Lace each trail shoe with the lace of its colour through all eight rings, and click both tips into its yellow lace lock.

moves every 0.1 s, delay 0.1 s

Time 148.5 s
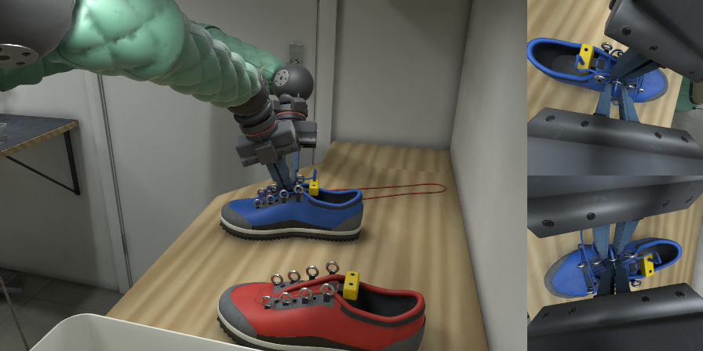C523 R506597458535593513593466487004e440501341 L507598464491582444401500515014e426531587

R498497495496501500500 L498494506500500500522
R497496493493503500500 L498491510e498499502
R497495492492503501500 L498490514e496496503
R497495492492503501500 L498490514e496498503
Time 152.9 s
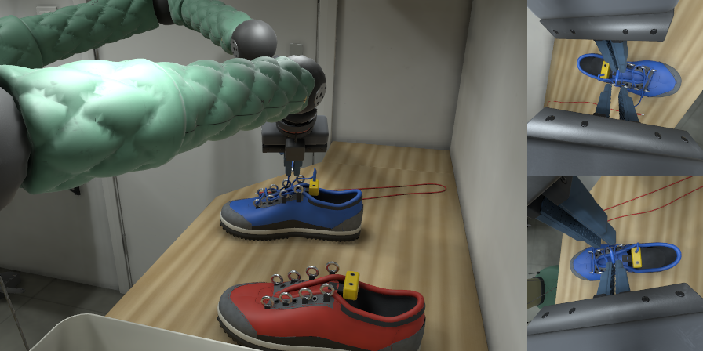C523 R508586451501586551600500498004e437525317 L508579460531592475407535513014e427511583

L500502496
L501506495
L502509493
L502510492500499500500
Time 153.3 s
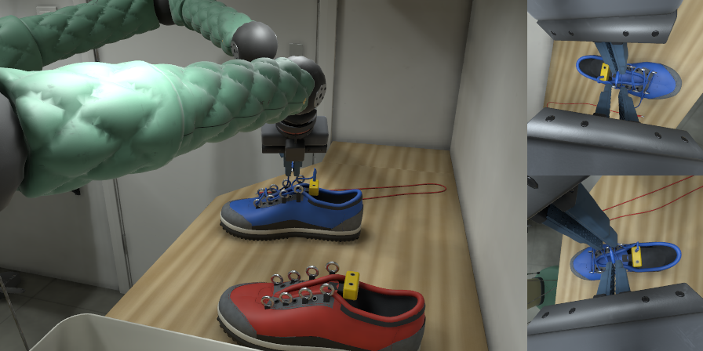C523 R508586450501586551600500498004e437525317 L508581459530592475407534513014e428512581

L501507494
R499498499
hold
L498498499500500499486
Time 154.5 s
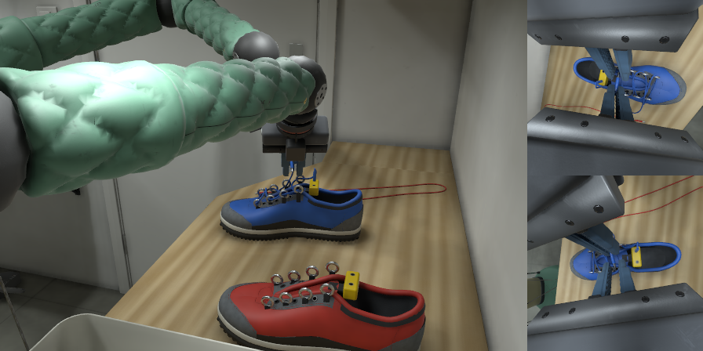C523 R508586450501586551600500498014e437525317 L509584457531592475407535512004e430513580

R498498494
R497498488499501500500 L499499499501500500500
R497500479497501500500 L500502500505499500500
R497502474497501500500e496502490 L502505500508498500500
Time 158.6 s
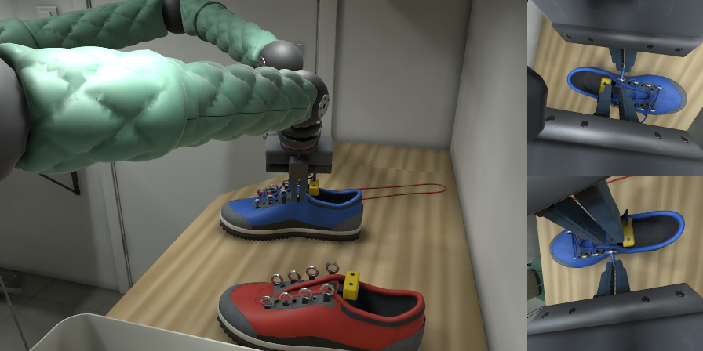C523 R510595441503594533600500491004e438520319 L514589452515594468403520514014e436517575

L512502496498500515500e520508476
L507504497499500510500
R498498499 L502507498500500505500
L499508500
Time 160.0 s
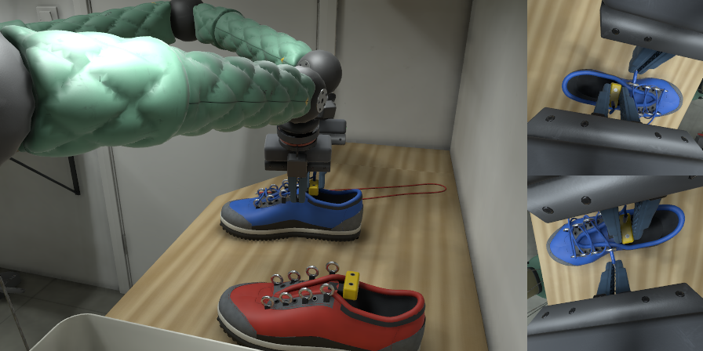C523 R510595440503596529599500489004e438517321 L519594451495594466401500514018e443521567

R501494492492503501500
R502492490490504501500
R502492489489504501500
R501493489489503501500e504489521
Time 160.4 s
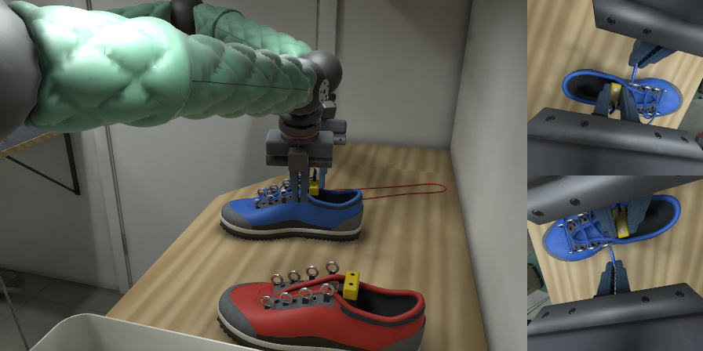C523 R511593437503598518599500484004e438512325 L519594451495594466401500514018e443521567

R499490488489501499500e502485519
R496488487488499497500
R493483484484496495500
R491480480481494494500
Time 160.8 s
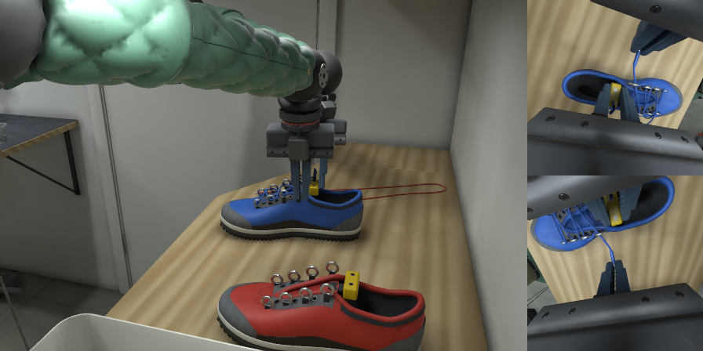C523 R511590432504600500598496483004e438503331 L519594451495594466401500514018e443521567

R492475478482494494500
R493472476485495495500e493474512
R495471475487497496500e492475509
R496470476488498496500
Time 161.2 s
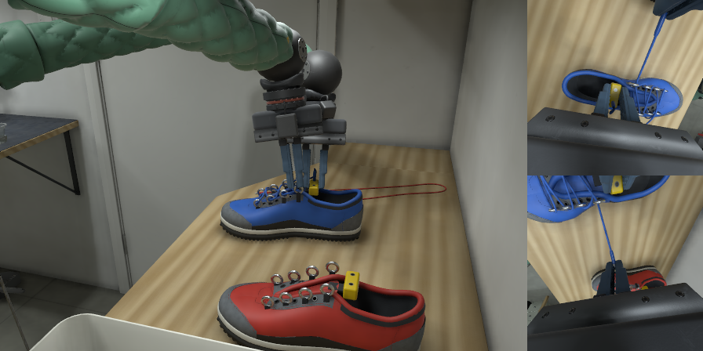C523 R508581423513596476599485494004e434489335 L519594450495594466401500514018e443521566

R497470479491498496500
R497473487496498497500
R499476503507499497500 L499498500
R502480520518499496500e500510484 L499498500500500500512
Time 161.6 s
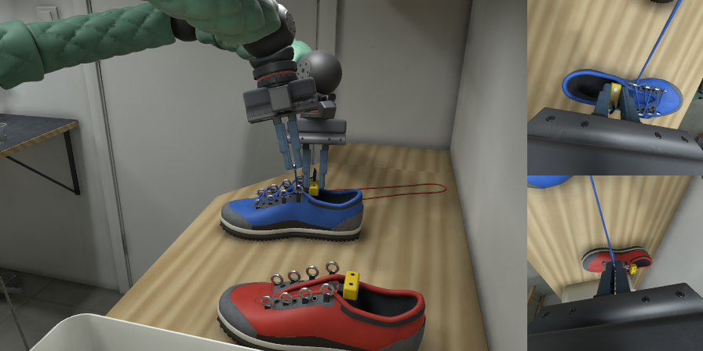C523 R507569415519591464598479499004e429479334 L519594450495594466401500514018e443521566

R503484529525500496500e502517480
R503486535529500497500e505526477
R503492534530500498500e508536476 L499494500
R503498534530500498500e509543475 L499490500
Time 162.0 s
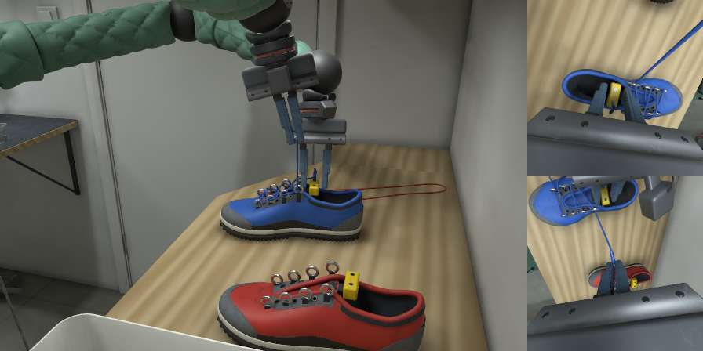C523 R508561427525597495597475492004e427483324 L519594451495594466401500514030e443521567

R503503533531500498500e510548477 L499483503499501499500
R503505532530499499500e510552479 L500476508497501499500
R503509528527499499500e511553485 L500474518493502498500
R504513524524499499500e510552488 L500474526489504497484
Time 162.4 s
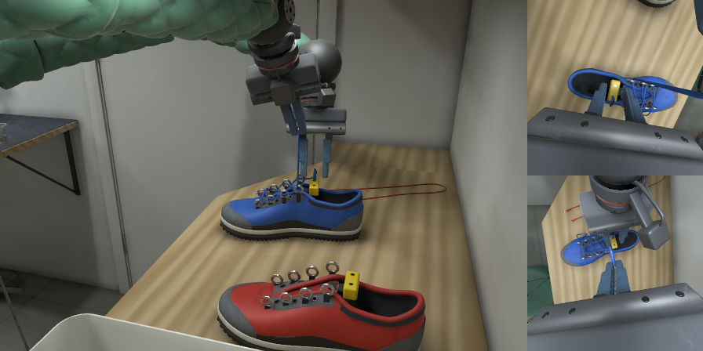C523 R511562441527589537596478482004e430499313 L519588452495593464401501515030e441519569

R504518519519499499500 L497472531486505497500
R505521513515500500500 L495469528486505497500
R504522510512500500500 L493469524486505497500
R504519507511499500500 L493471517487504497500
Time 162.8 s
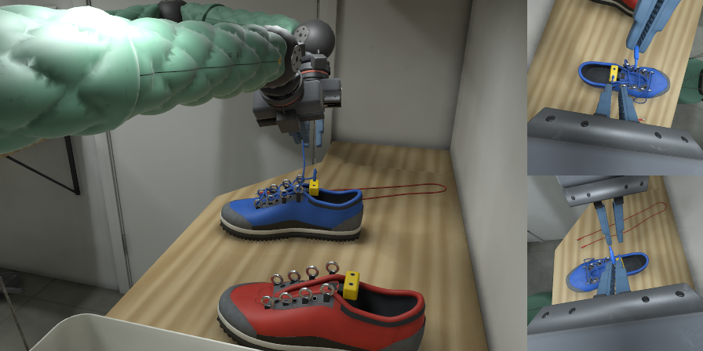C523 R513570450527575560596483477004e432517308 L519576465496585447403508521014e430524583

R502512504507499500500 L493479501491503498500
R501506501504500500500 L494488487495502499500e506500494
R499500500e503508505 L495497478e513499488
Re503504506 L496501478e515503487
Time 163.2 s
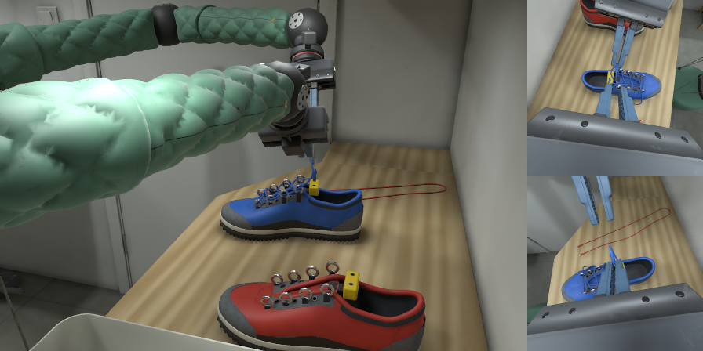C523 R515577452527568569596486476004e433528307 L516567467496577436404515524014e425526588

L497503483e513502488
R499499500 L498503491e510505491
L498500495e508505493
Le507504494
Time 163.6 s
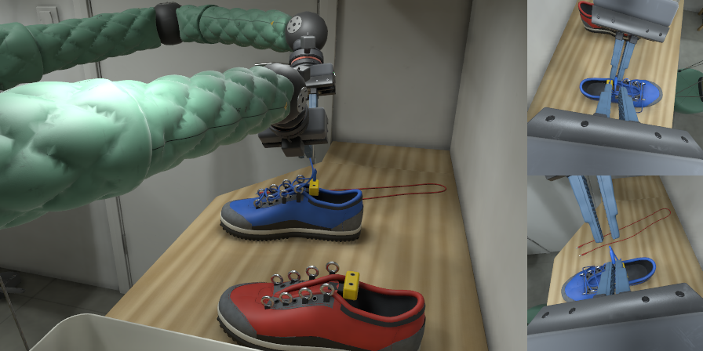C523 R515577452527567569596486476004e433527307 L516569460496576436404515524014e428526585

hold
hold
hold
hold
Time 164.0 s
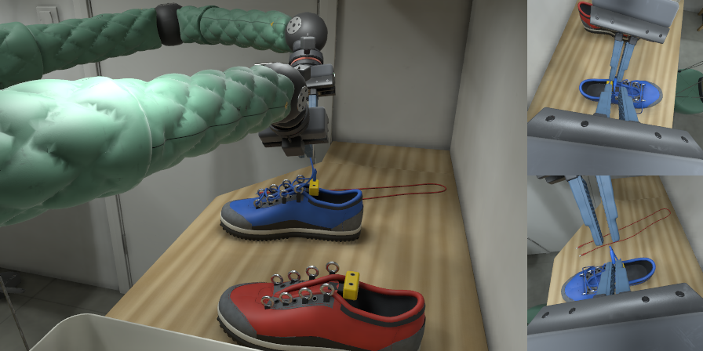C523 R515577452527567569596486476004e433527307 L515569460496576436404514524014e428526585

L499500498
L499503495
L498506491500501501500
L498508489
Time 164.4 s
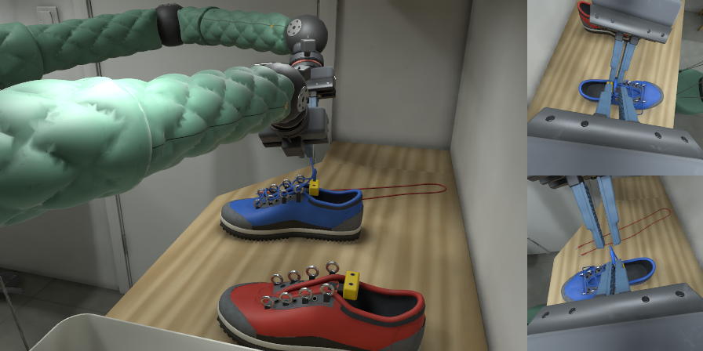C523 R515577452527567569596486476004e433527307 L515570458495576436404514524014e429526585

L499507490
L498505493
R498498500 L498502496
L498500498500501500486
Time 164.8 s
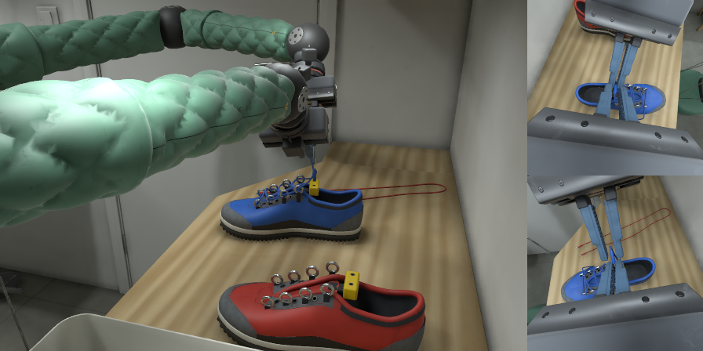C523 R515577452527567569596486476004e433527307 L515574455494576436404514525014e431528583

hold
L499499499500500500500
hold
R499498499500500500510 L499498499
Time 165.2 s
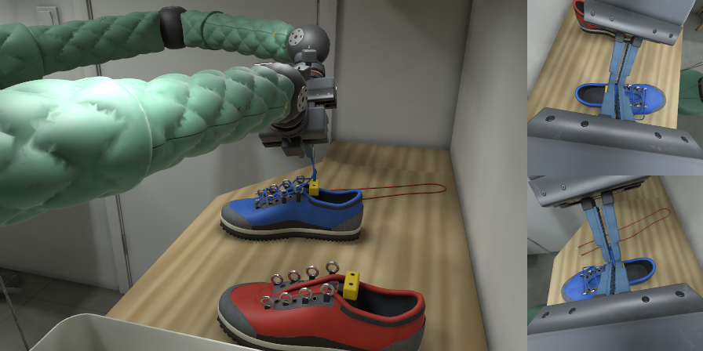C523 R515577452527567569596486476004e433527307 L515574455494576435404513525004e431528582

hold
hold
hold
R498499498
R497499491499499501500
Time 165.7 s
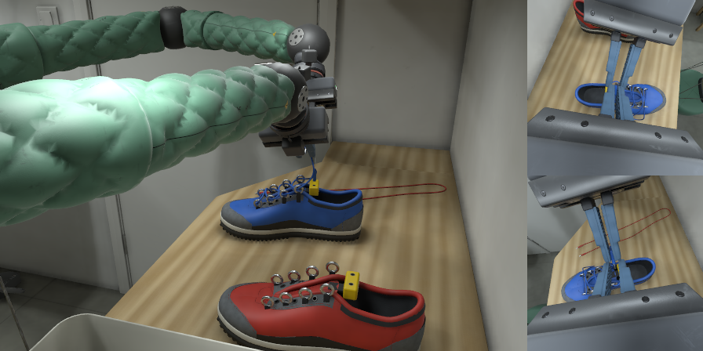C523 R515577452527567569596486476014e433527307 L515574455494576435404513525004e431528582

R497500481498498502540
R498503468496498504540 L499498499501500500500
R498507457494497506525e493509486 L499499498503499499500
R499509451493497507500e493508486 L500503497509498499500e511488486
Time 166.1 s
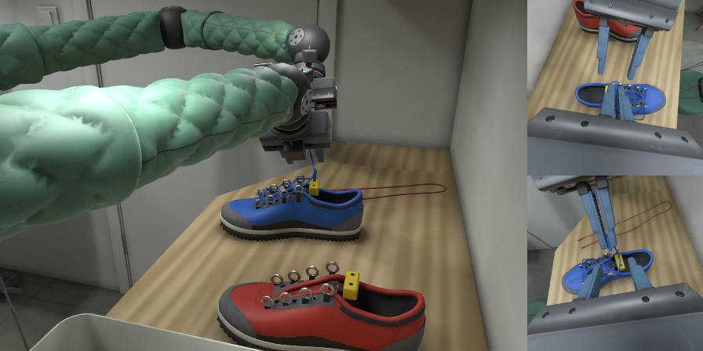C523 R514578445523571567597489479054e431529303 L515574455494576436404513525004e431528582

R500509451492496508500e492509486 L501505496515497499500
R500508456493496507500e495508491 L502505496520497498500
R500508461494497505500e496505493 L502508496524496498500
R500504476496499503500e499504498 L503508496525495498500
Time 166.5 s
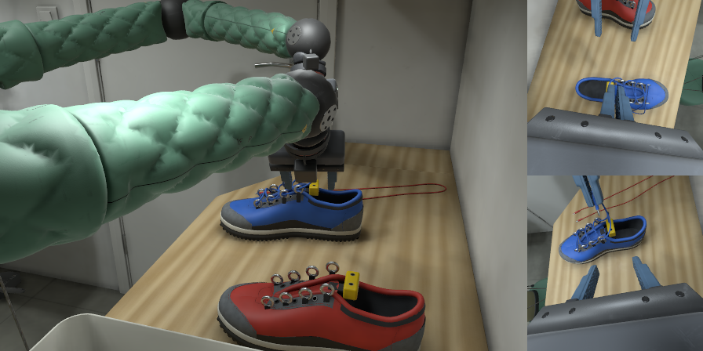C523 R514582424511579560599498485060e426530294 L516577453498588452403510524004e435519576

R499500489e502506502 L503506496525495498500
R499500496499500501500 L502506497525495498500
R499499499 L502505497525496499500
L502505496525496499500
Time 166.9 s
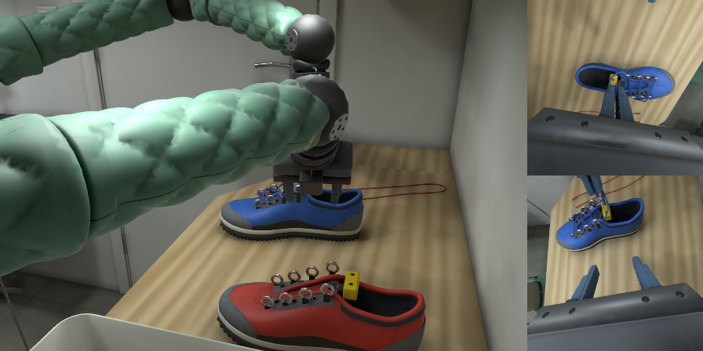C523 R514584417508582557599500486060e424530292 L518581452503599487402505520004e443507561

L501504495523496499500
L500506496517497500500
L500507498512498500500
L499507500
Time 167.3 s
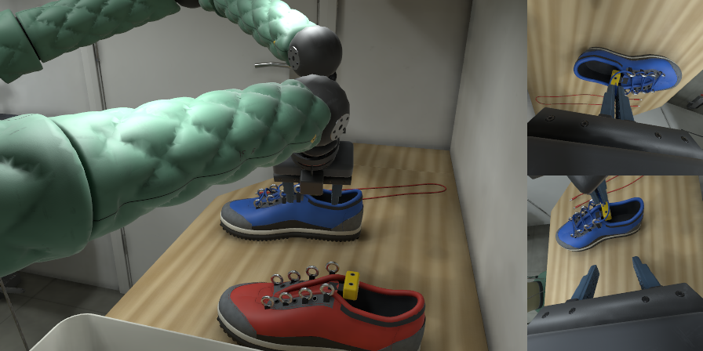C523 R514584417508582557599500486060e424530293 L519584450504598520401501515004e450499544

L499504500
L499501500500500500500
hold
hold
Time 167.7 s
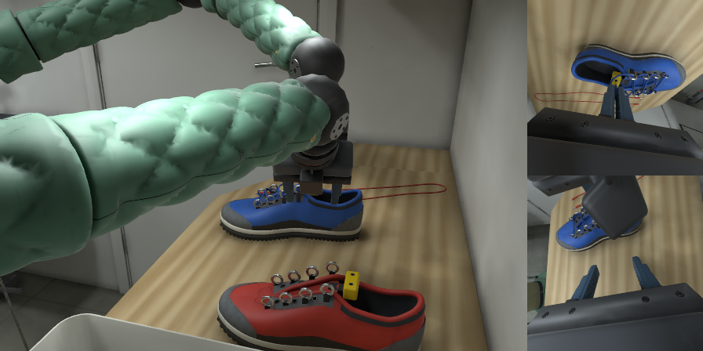C523 R514584417508582557599500486060e424530292 L519586451504597525401500514004e451499541

hold
L498499500
L499500500501499501500
L499502500501499502500
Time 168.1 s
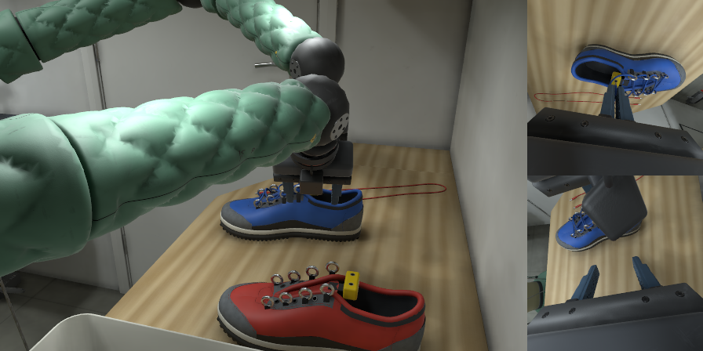C523 R514584417508582557599500486060e424530292 L519587450503597526401500514004e451499540

L499503499501500502500
L499504500501500502500
L499504500
L499504500e505505491
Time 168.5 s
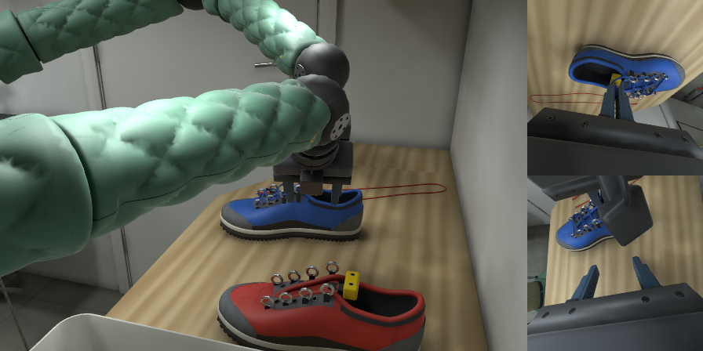C523 R514584417508582557599500486060e424530292 L519588450500596527401496513004e453500539

L499506500
L499507500
L498508501
L498509501
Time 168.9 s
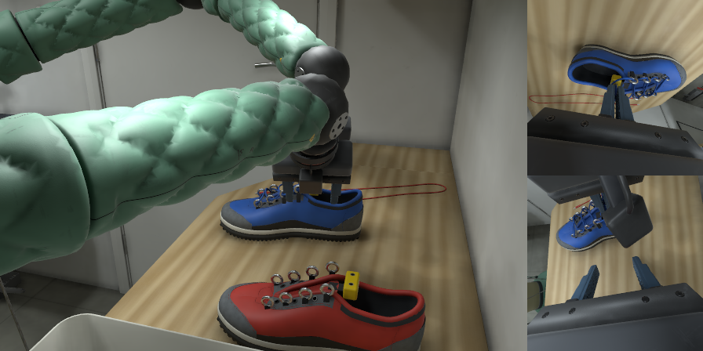C523 R514584417508582557599500486060e424530293 L519589450500596528401497513004e453500538

L499509501
L499508501
hold
hold
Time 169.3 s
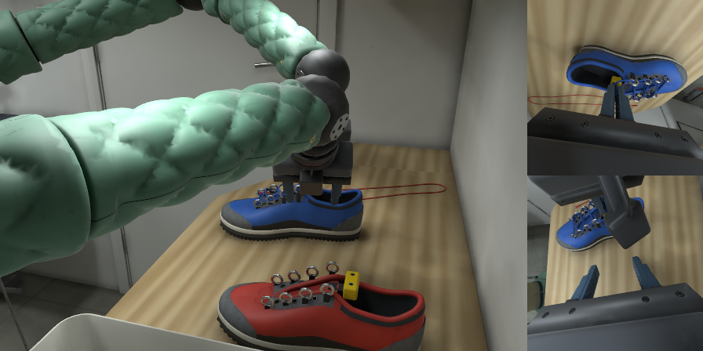C523 R514584417508582557599500486060e424530293 L519591450500596527401496513004e453500538

L498504501
L499503500
L499500500
L499498499500500500500
L499496499
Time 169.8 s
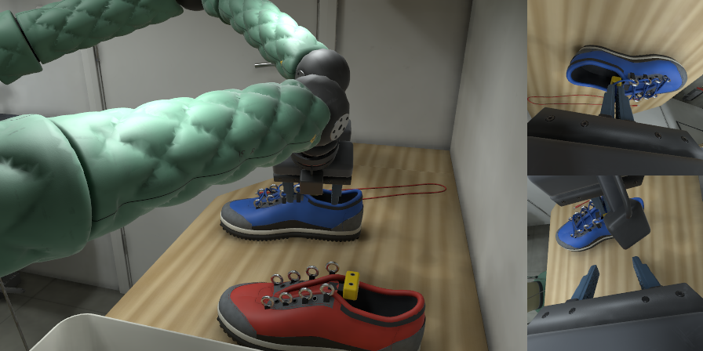C523 R514584417508582557599500486060e424530293 L519591450500596527401496513004e453500538

L498495499
L498494500
hold
hold
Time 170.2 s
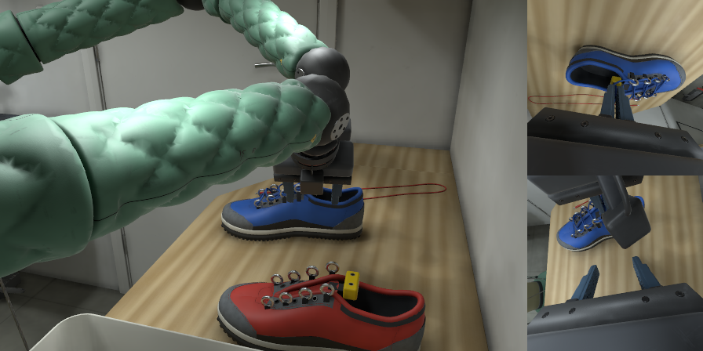C523 R514584417508582557599500486060e424530292 L519590450500596527401496513004e453500538

hold
L499499499
hold
L498500500
L498501500501500501512
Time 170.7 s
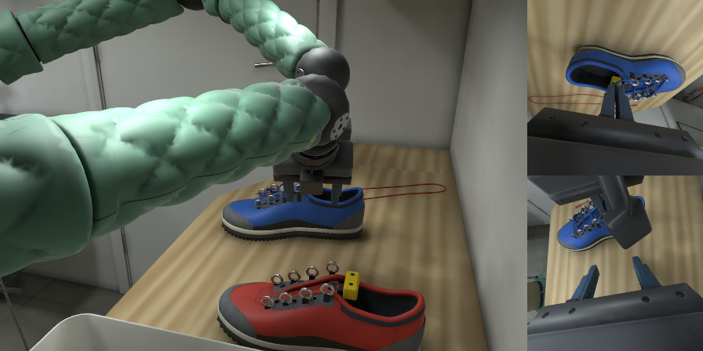C523 R514584417508582557599500486060e424530292 L519590450500596527401496513004e453500538

hold
L499499499500500500500
hold
L499498500
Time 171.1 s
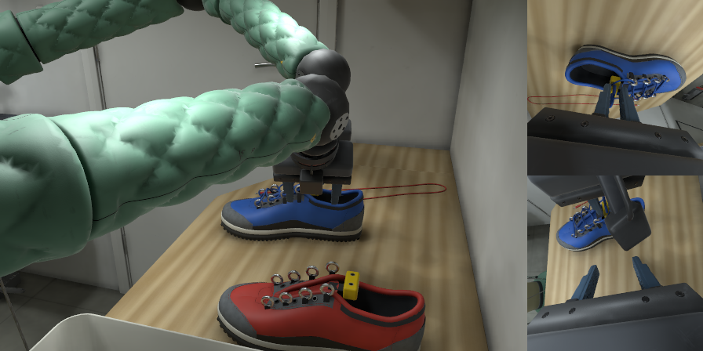C523 R514584417508582557599500486060e424530292 L519591450500596528401496513016e453500538

L499496500
L499492500500500500520
L499486500
L499481501
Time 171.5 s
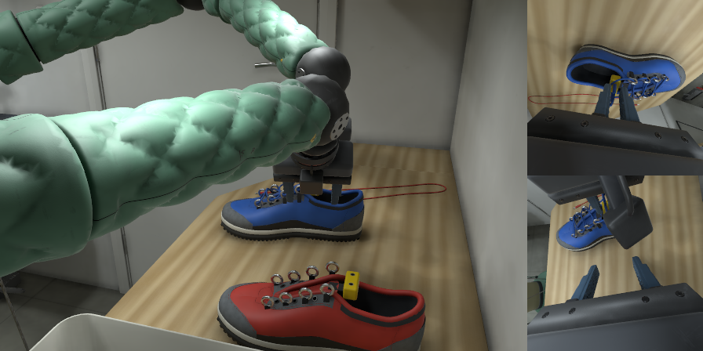C523 R514584417508582557599500486060e424530292 L519589450500596528401496513016e453500538

L499477503
L499477505
L500480505
L500487503e502498494
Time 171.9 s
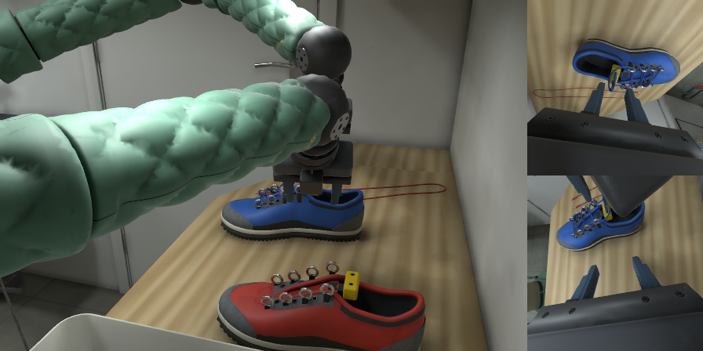C523 R514584417508582557599500486060e424530292 L519581452500596528401496513036e451496540

L499492501
L499496500
hold
hold
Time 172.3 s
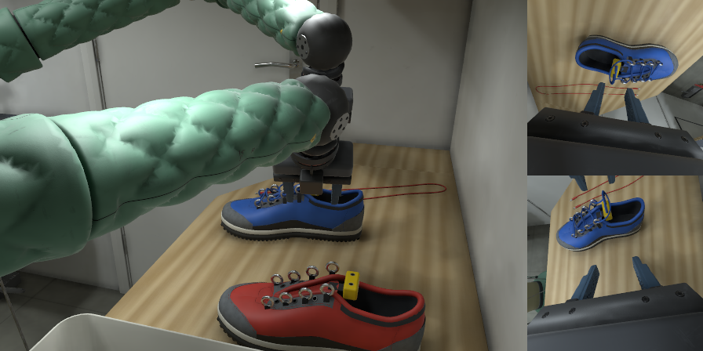C523 R514584417508582557599500486060e424530292 L520577453500596528401496513036e450494540

L498500509499504500500
R498498501 L498501520498509500500
R494499507498503500500 L499501535497516500500
R490499516496508500500 L499502547496522501500
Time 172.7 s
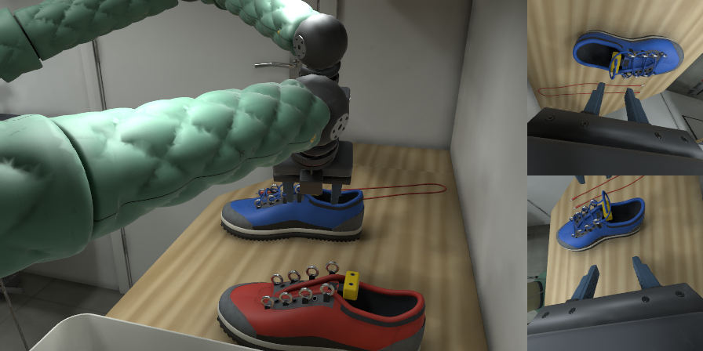C523 R514584418508582557599500485060e424530293 L519578459502597526403496523036e448495545

R483499529494514501500 L498504554495525501500e478517546
R476500539491519503468e514464532 L498505556495526502500e476517545
R472501543490522504500e517457543 L498504556495525502500e475519542
R471500544490523504500e517459550 L498504555496525503500e475521539
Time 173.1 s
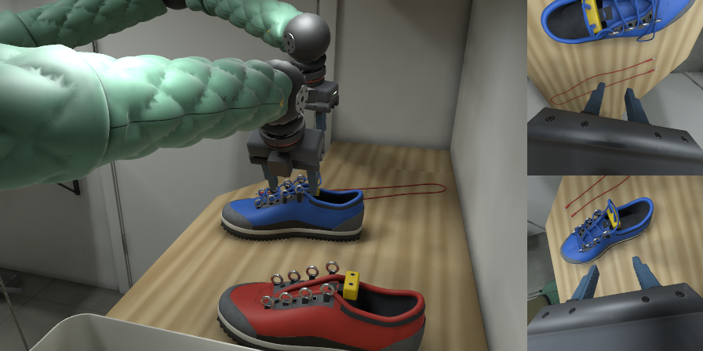C523 R506585431517588545593501463060e427518300 L520580482508598517418497557036e437501567

R470501544491524505500e517464556 L497504554496526503500e474521536
R472501542492523506500e516470559 L497503552496525503500e476520531
R474503544492523507500 L497503553497526504500e476518528
R479506546492523507500 L497504552497526504500
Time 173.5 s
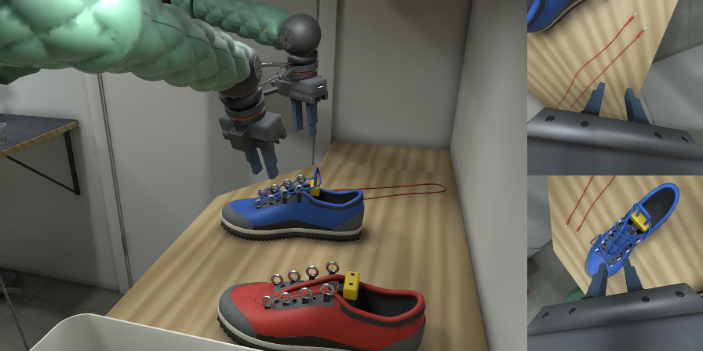C523 R494586451522594525574500433028e433499322 L519583506508599507446498584036e423509586

R487511547493523508500 L497508551497525504500
R493515549494524509500e516508573 L496513550498525505500
R496518549495524509500e514515573 L497516541499522504500
R497520546496523509500e511522567 L497515529499517503500
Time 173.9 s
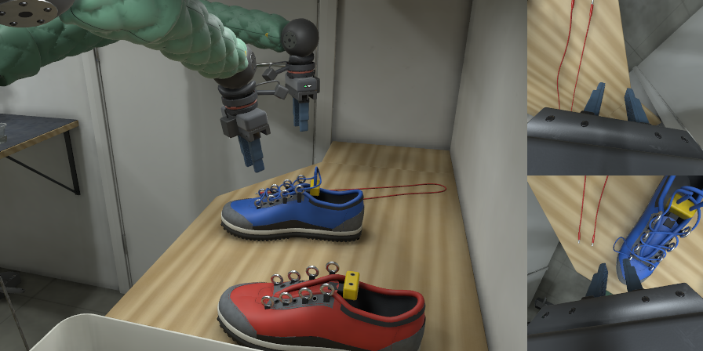C523 R490592473516598508546500411028e440495352 L519588529502600501481500598036e412517597

R499528536497522509500e510531557 L497509515500510502500
R501534525498521509500e510538546 L498502505
R502530514499516507500e508535532 L499498499
R501522507499511504500
